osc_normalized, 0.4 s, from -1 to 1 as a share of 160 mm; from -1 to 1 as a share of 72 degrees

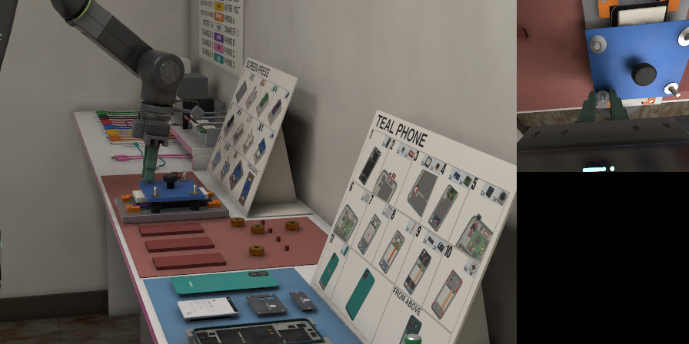R 478 95 69, -14 0 -99, -1 -100 0, 21. Base. Camera 206 -1673 498, 27 93 -23, 96 -28 1

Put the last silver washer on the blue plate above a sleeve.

[-0.001, -0.001, -0.014, 0.000, 0.000, 0.000, 0.35, 0.000, 0.000, 0.000]
